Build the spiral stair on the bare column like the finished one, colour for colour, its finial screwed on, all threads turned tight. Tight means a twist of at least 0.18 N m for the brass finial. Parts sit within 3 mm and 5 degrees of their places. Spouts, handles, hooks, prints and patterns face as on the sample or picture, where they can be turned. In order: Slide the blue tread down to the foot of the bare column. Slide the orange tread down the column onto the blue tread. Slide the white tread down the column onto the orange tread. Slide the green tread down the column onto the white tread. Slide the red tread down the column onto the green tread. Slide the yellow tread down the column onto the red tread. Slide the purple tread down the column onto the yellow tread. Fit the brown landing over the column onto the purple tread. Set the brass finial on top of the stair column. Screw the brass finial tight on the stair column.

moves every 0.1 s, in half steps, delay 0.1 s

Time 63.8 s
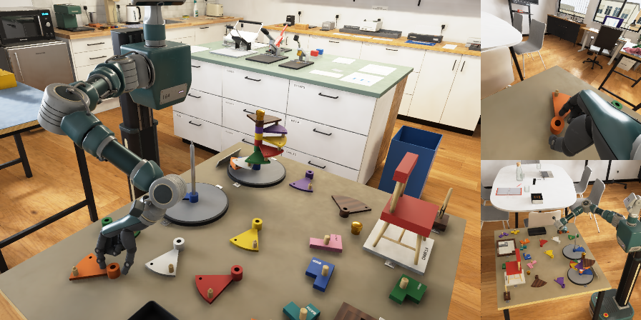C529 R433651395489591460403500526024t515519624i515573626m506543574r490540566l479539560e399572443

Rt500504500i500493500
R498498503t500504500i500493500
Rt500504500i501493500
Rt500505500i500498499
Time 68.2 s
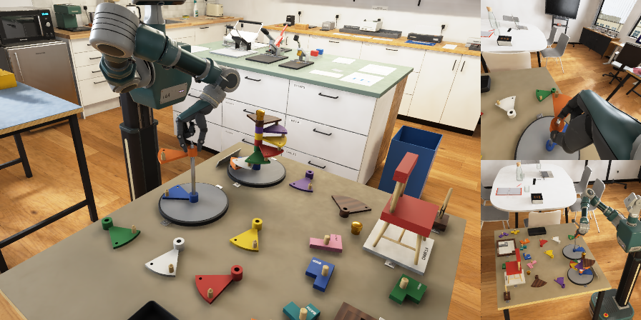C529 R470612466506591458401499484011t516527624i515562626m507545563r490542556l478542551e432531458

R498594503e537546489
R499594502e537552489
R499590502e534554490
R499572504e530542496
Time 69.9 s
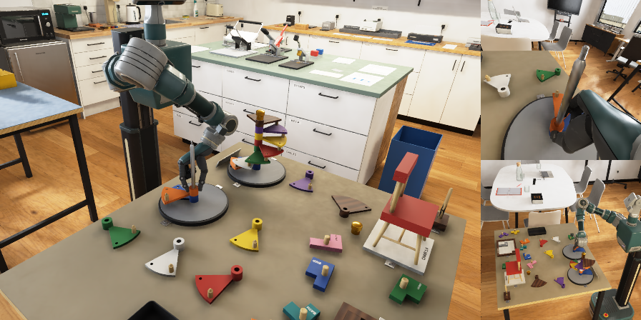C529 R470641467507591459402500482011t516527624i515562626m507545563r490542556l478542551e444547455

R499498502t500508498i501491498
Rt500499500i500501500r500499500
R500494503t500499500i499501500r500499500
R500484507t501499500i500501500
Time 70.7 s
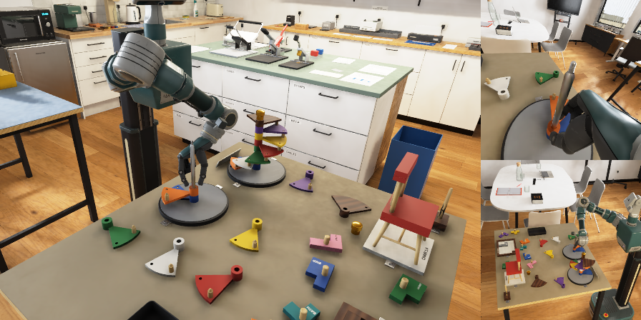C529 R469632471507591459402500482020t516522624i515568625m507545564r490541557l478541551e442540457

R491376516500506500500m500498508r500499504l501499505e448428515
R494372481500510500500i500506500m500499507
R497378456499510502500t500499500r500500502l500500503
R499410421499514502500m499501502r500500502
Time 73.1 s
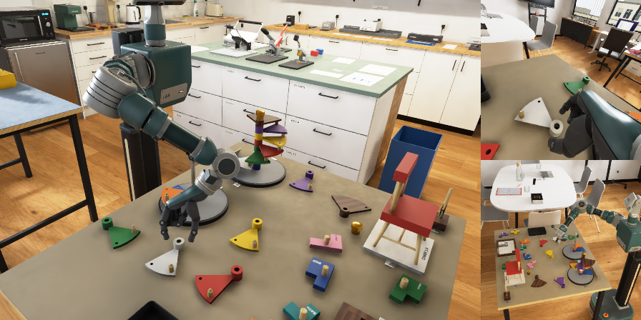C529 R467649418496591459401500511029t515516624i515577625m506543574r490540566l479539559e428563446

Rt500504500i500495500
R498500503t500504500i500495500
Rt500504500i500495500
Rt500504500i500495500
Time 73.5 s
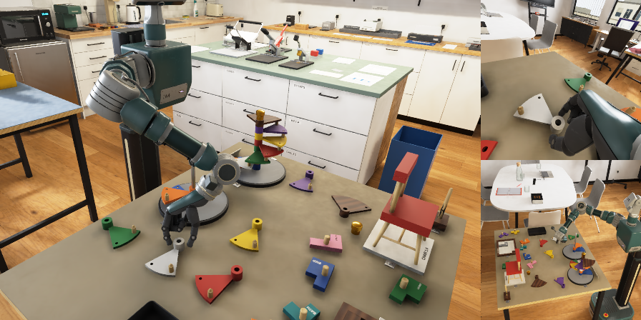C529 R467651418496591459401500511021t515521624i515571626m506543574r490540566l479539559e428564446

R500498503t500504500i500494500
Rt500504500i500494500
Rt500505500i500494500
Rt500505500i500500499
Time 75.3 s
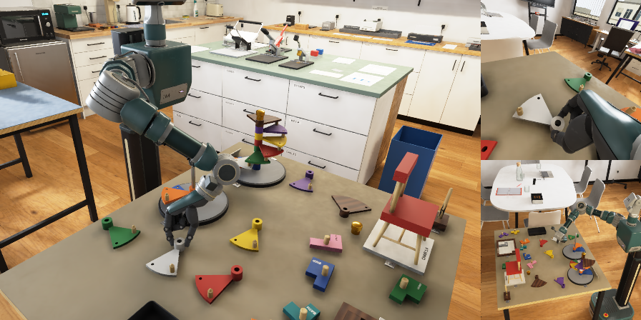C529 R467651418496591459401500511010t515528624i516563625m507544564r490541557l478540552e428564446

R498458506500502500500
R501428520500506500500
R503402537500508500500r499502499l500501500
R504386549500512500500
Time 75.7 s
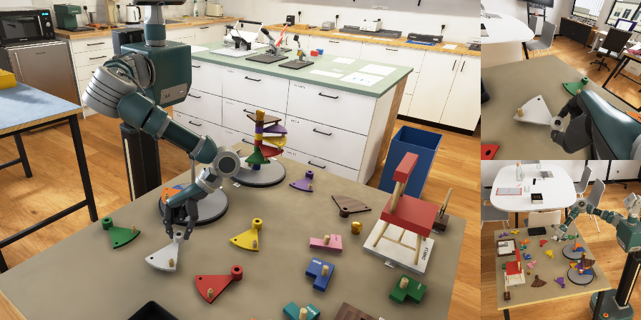C529 R467640420495591459401500513010t515528624i516563625m507545562r490542556l478541551e424558446

R504384557499514502500e490446510
R506386558499516502500e495444514
R507386559500516500500e498444516
R505386559500514500500e502428526
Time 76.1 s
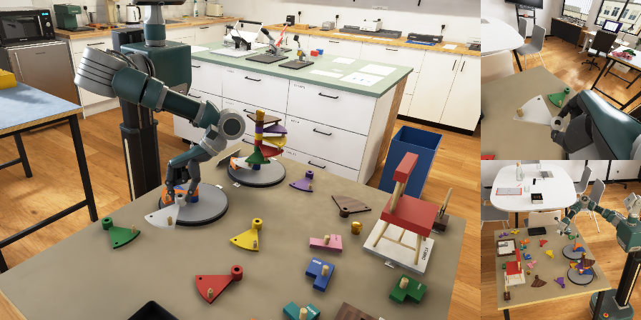C529 R468617431491591459403500522010t515528624i516563625m507545562r490543556l478542551e422546448

R505388562500514500500e508410540
R506402578499516502500e517410549
R508422596500518500500e521424547
R509458609502518501500e525450537
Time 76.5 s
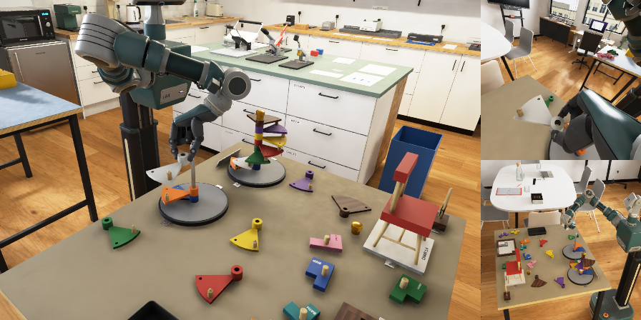C529 R469596445487591460405500532010t515528624i516563625m507545562r490543556l478542551e424528457

R508488611502516501500e529472528
R507506591502512501500
R506508561500508500500
R503508531
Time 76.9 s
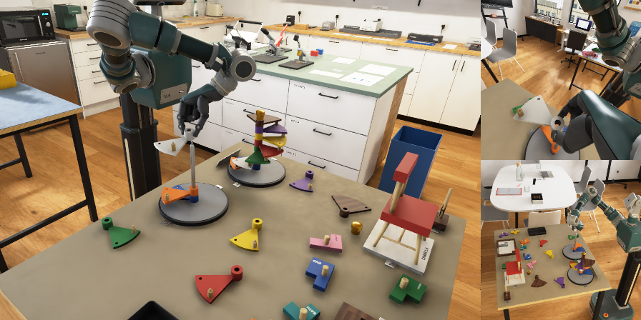C529 R470592465482591462409500541010t515528624i516563625m507545562r490543556l478542551e429524462

hold
R499500504
hold
R500500503
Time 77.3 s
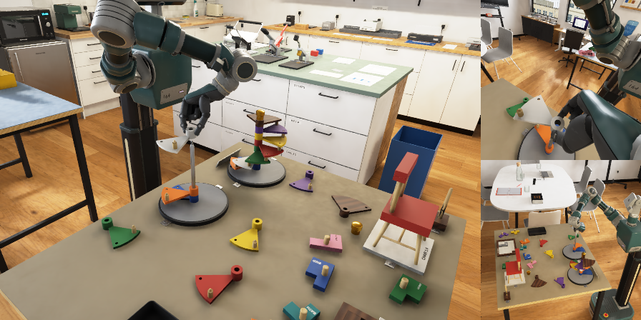C529 R470593467482591462409500542010t515528624i516563625m507545562r490543556l478542551e430524462

R502508501497500500500
R503518502493502503500t506536483
R502530504
R502538504
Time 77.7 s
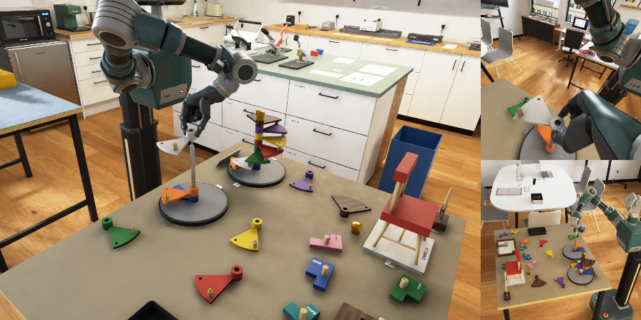C529 R471596467481589460410500543010t516528624i516563625m507545562r490543556l478542551e432525462

R499550502
R499560502
R499578502e527534490
R499592502e532540489
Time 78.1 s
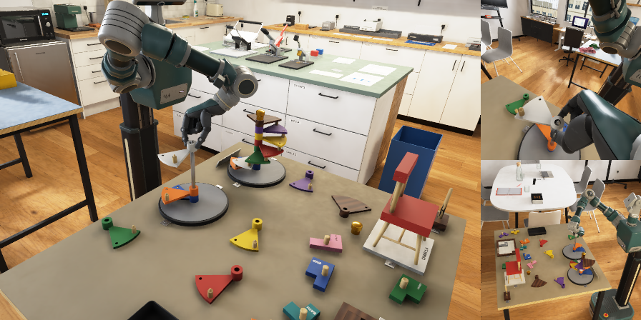C529 R471607467480589460410500543010t517529624i516563625m507545562r490543556l478542551e436531460

R499598502e535548488
R499596502t503535484i507463481e527560482
R499578502e518568478
R499556502
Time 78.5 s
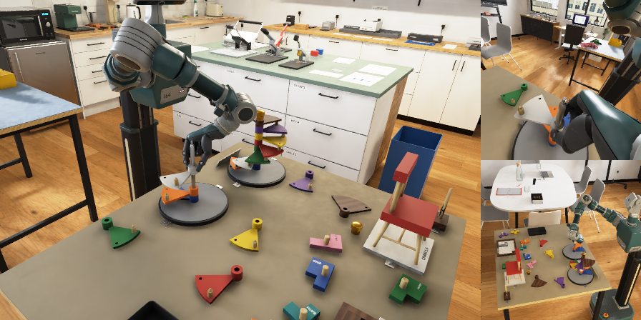C529 R471627467480589460410499543010t516529624i515563625m507545562r490543556l478542551e442542456

R499528502
hold
hold
hold
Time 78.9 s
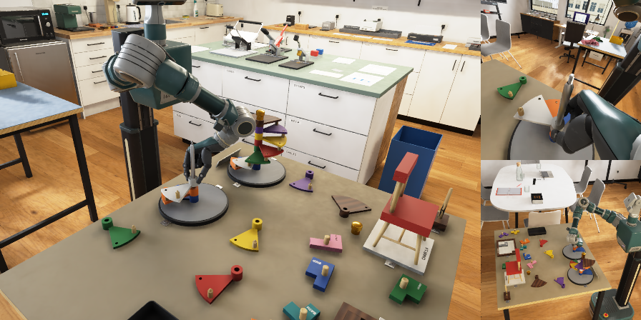C529 R471633467480589460410500543010t516529624i515563625m507545562r490543556l478542551e443545456

R498500503500496500500
R498504503500494500500
R499508502
R499512502
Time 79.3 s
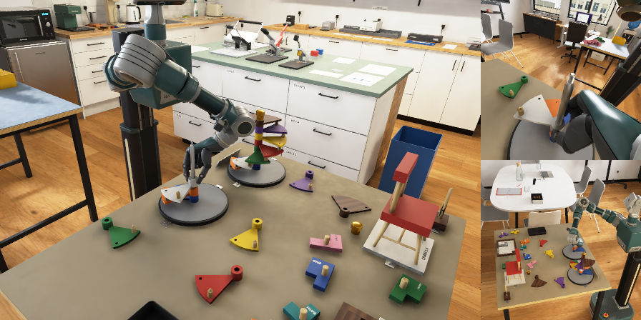C529 R471633467482590459409500541010t516529624i515563625m507545562r490543556l478542551e443546456

R499510502
R499508502
hold
hold
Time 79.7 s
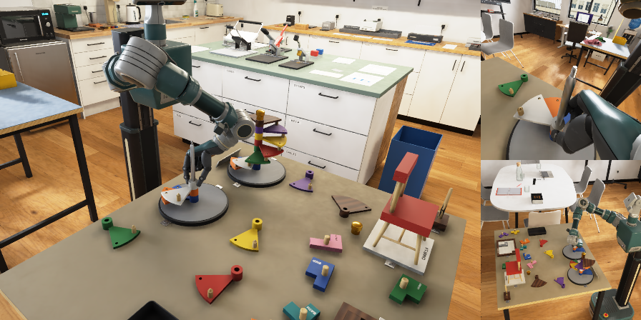C529 R471635467481589459409500541010t515529624i515563625m507545562r490543556l478542551e444547455

hold
Rt503527490i505471487
R499498502t501510498i501490497
Rt500499500i499500500
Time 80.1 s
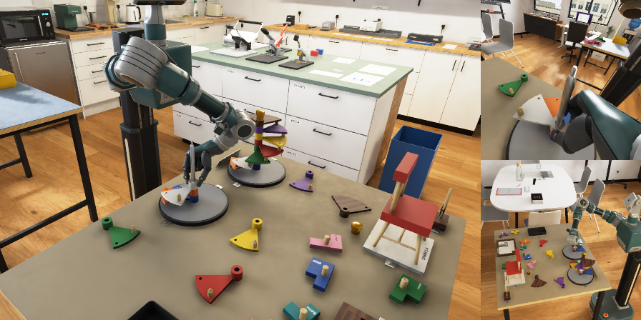C529 R471635467481590459409500541011t515528624i516563625m507545562r490543556l478542551e444547455

R500494503t500499500i499501500
R501486506t500499500i500502500
R504472512t500499500i500502500
R511448532t501495500i501505500m500500502r500499501l500499501
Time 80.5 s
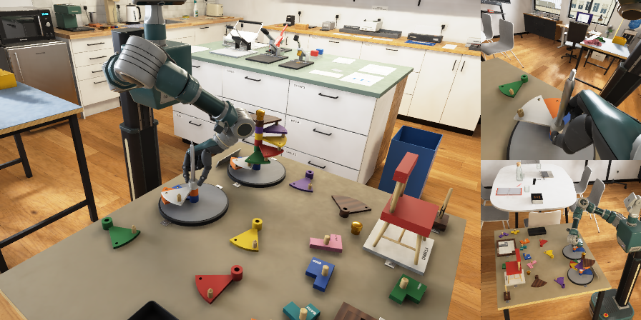C529 R471633467482590459409500541015t515525624i515566626m507545562r490543556l478542551e443545456

R518426554500502500500t500490500i500510500m500499506r500499502l500500503
R501418574500514500500t500487500i500514500m500499508r500498506l500499504
R471422582500530500500m500499507r500499504l501497504
R437432578500544500500m499500505r500499507l501498504e446458496
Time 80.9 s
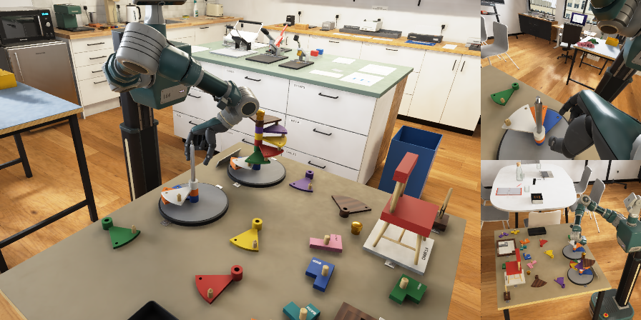C529 R471617480478589461413500549033t515513624i515580626m507543570r490541561l478540555e442537459

R413444564503552500500m499500503l501499504e418464484
R398466523503554500500m500500502r500499503l501500502e382488466
R393488481503550500500r500500502l501500502e352530447
R403512439503540500500m500500501r500500501e348568444
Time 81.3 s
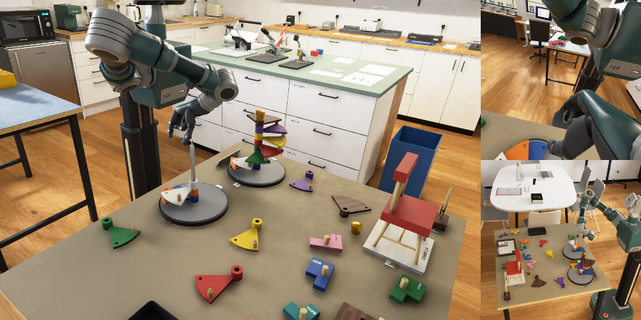C529 R451609486467590472435500576036t515511624i515582626m506543574r490540565l479539559e419534453

R417528412502528501500e362584456
R427536402499522502500
R431536400499518502500
R432536398500518500500e396574498
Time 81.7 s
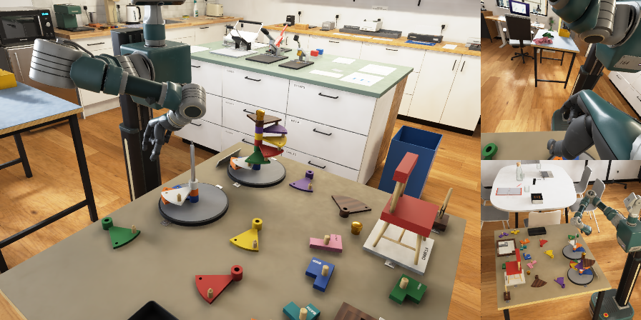C529 R435616467463590479450499587036t515511624i515582626m506543574r490540566l479539560e393549447

R431538397498518499500e411568505
R431546397497518500500e427558510
R434554402497518500500e450552509
R446572418499520502500e464548506
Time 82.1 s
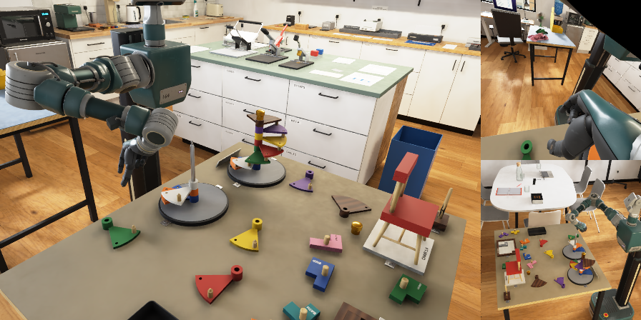C529 R421625446461591485463500593036t515511624i515582626m506543574r490540566l479539560e377562448

R456584437500520500500e487538501
R473576462498514499500
R490556483497508500500
R500528497
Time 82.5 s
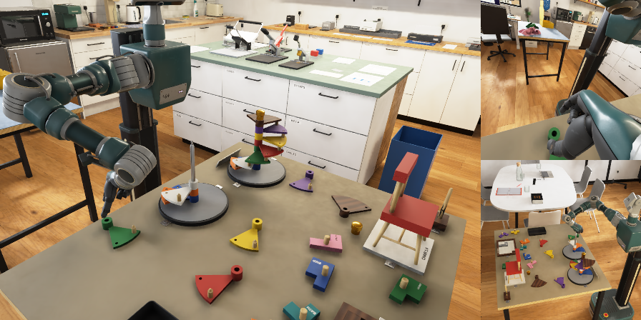C529 R415640436459591490474499596036t515511624i515582626m506543574r490540566l479539560e377568448

R500510503498500499500
hold
R499498502
R500500500t500503500i500497500
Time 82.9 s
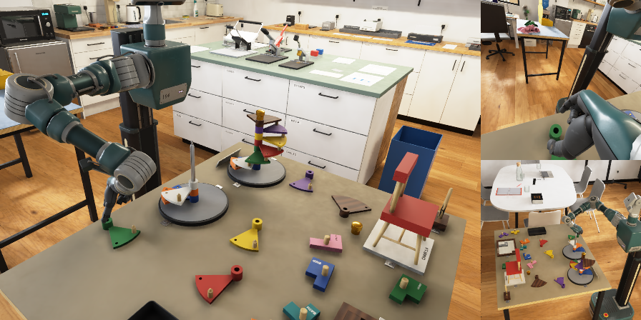C529 R415641436460591489474500596036t515511624i515582626m506543574r490540566l479539560e377568448

R502514501t500505500i500495500
R502530501t500505500i500495500e512516494
R502540501t500505500i500495500
R500538503i500495500
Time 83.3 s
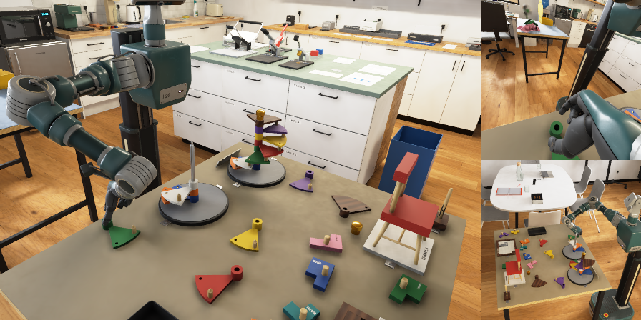C529 R415647436459591489474500597028t515517624i515576626m506543574r490540566l479539560e379570447

R500522503t500504500i500494500
R500506503t500503500i500494500
Rt500504500i500494500
Rt500504500i500494500
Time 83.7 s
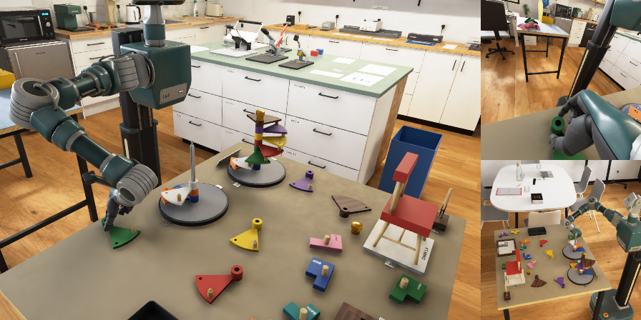C529 R416650436460591489474500596020t515521624i515569626m506543574r490540566l479539560e380571447

Rt500504500i500494500
Rt500504500i500494499
Rt500504500i500500499
Rt500504500
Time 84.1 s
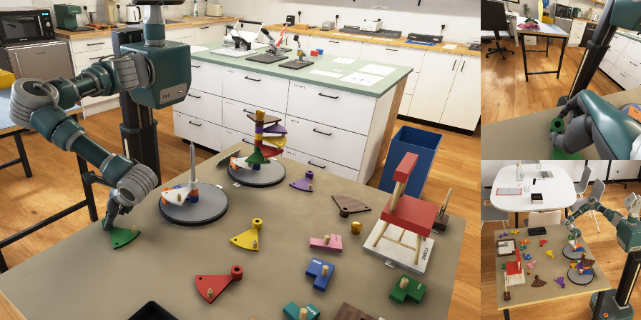C529 R416650436460591489474500596014t515526624i516566625m506543574r490540566l479539560e380571447

Rt501512497i502486496m500500499r500500499l500500499
Rt502525492i504471489m500500497r500500497l500500497
Rt504535485i507462481l501500497
Rm500500497r500500497
Rt505536484m500500497r500500497l501501497
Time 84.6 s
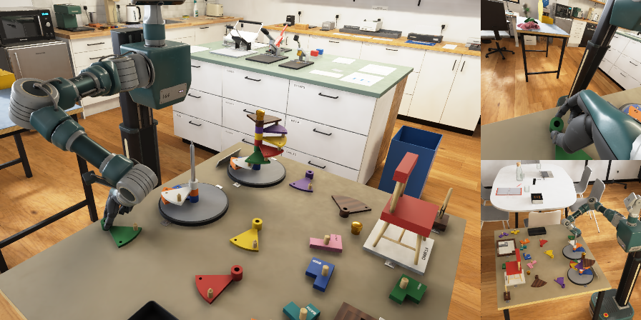C529 R416650436460591489474500596010t514527624i517562625m506543571r490540563l479539557e380571447

R499500502500502500500m500500497
Rm500500497r500500497l500500498
Ri507465482m500500497r500501497l500500498
R499496504
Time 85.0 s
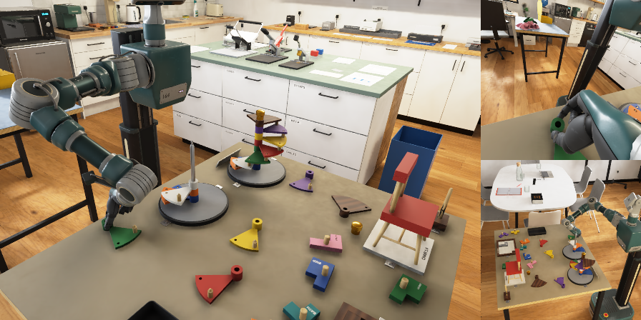C529 R416650436460591489475500597010t514527624i516562625m506544567r490540559l479539554e380571447

R499482504m500500497r500501497l500501498
R502460504
R516430509498510499500
R533406519500524500500t506535484m500501498r500501499l500501499
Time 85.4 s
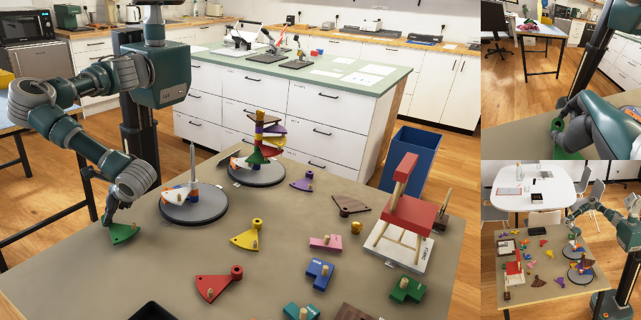C529 R417642437460591490477500597010t514528624i515562625m506544564r490541557l478540552e377570448

R551398529500534500500
R562400534500538500500
R566402534500540500500e514472498
R568400536500540500500
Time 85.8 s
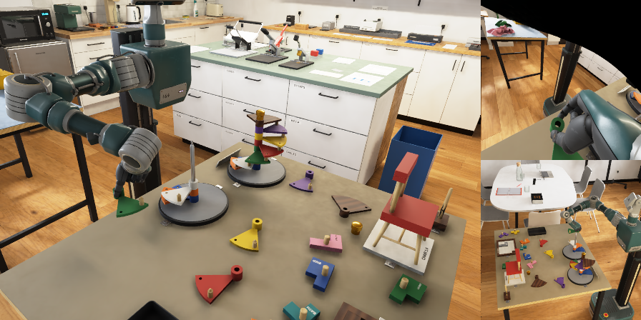C529 R428622443458591501502500600011t516528624i515562625m506545563r490542556l478541551e378566447

R568400536500540500500
R567402537502540501500
R568404538500542500500
R572410541500544500500
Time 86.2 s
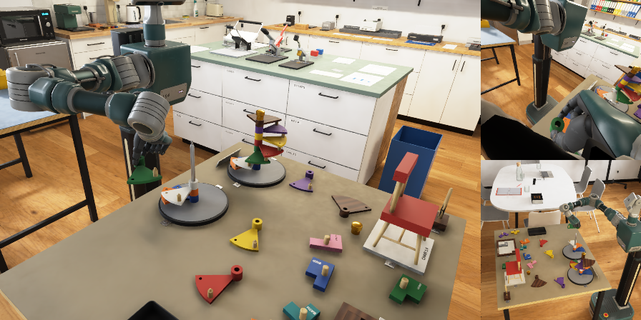C529 R443601450460591513530500595011t516528624i515562625m506545563r490542556l478541551e382560447

R581428545500544500500
R592450550500544500500e528472498
R595478552500542500500e531476497
R589500551500538500500e530484496
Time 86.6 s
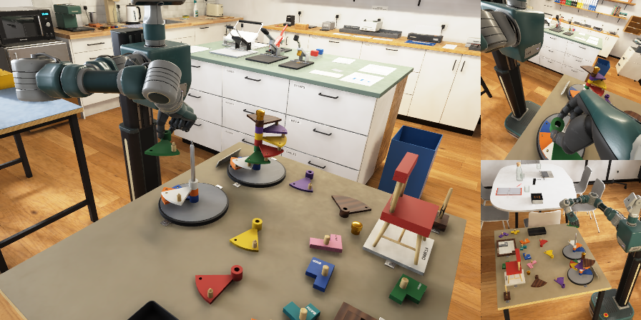C529 R461590460465591524558500582011t516528624i515562625m506545563r490542556l478541551e388554447

R567510540501528498500e521490498
R543510526501518498500e514498498
R520506514
R505502506498504499500
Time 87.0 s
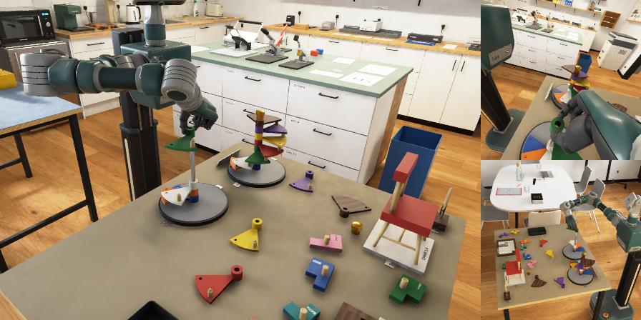C529 R471592466469590530569500573011t516528624i515562625m506545563r490542556l478541551e392553446

hold
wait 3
R500500503
hold
R499500504
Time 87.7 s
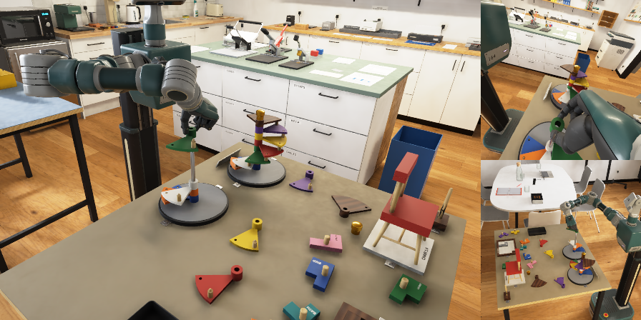C529 R471592466470591530569500572011t516528624i515562625m506545563r490542556l478541551e391553446

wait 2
Rt503535485r499501499
R500502503500496500500
R502506501501488498500
R503514500501486498500
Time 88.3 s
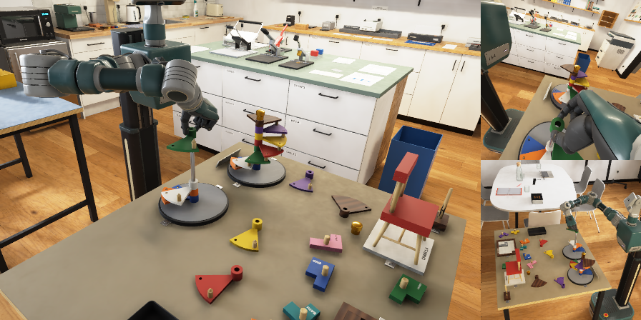C529 R471593466469591529568499573011t515528624i515562625m506545563r490543556l478541551e393553446

R503524500500490500500
R502534501
R499540504
R498552503
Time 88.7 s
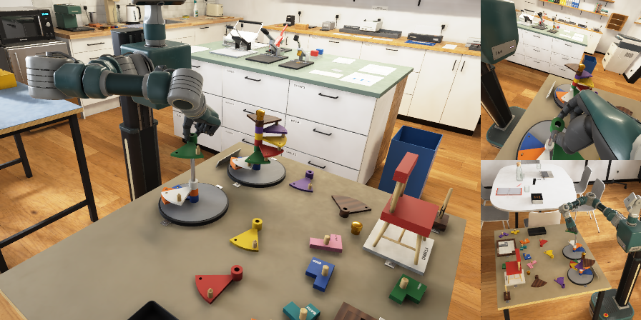C529 R472599466468591528563499577011t515528624i515562625m506545563r489543556l478541551e394555445

R498568503
R500584503
R500592503e509526494
R500584503e511522495
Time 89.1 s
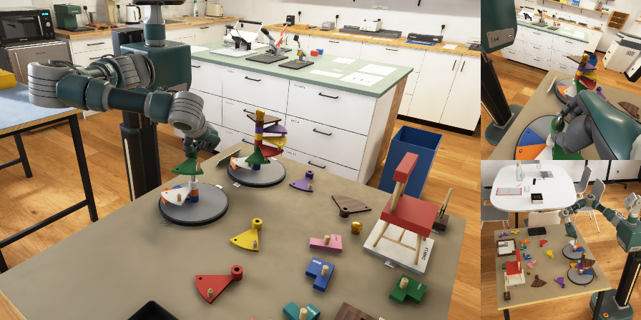C529 R472613466468590528564499577011t515528624i515562625m506545563r489543556l478541551e396560444

R500564503e510516497
R500538503
hold
hold
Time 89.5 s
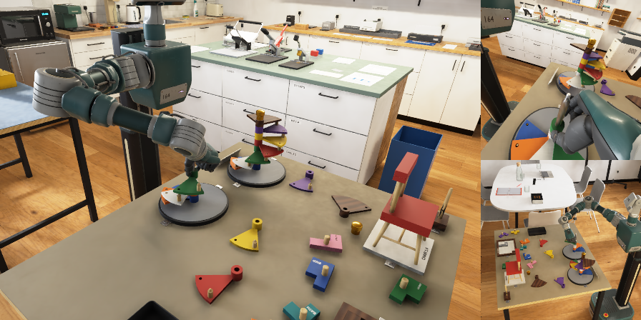C529 R472625466468590528564499577011t515528624i515562625m506545563r489543556l478541551e397562444

hold
hold
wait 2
R499496502
hold
